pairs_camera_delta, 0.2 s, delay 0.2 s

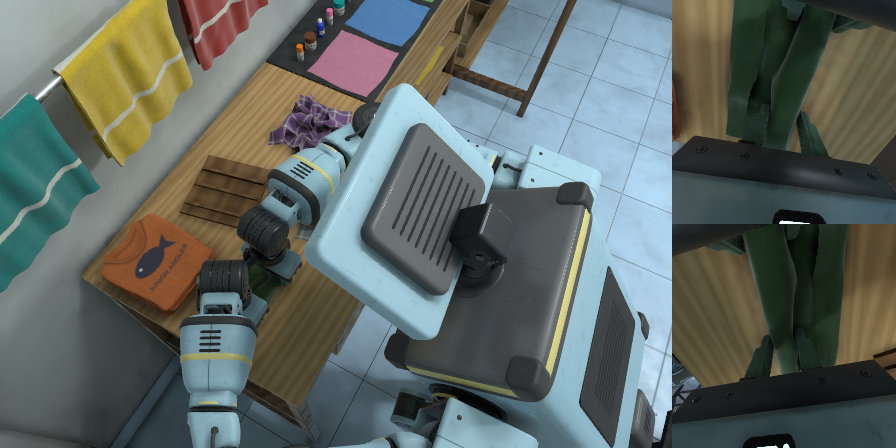R -125 112 1072, 2 48 88, -87 -43 25, 31. L -184 194 1028, 2 48 88, 87 43 -25, 39. Base. Camera 1811, -2 -48 -88

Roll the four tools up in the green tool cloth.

R: position x=-1 y=+0 z=+1 rotation rx=-0.1 ry=+0.1 rz=-0.1 grip=-8 | L: position x=-1 y=+0 z=+0 rotation rx=+0.1 ry=+0.0 rz=-0.1 grip=-10 | base forward=+0 left=+0 turn_left=+0.0
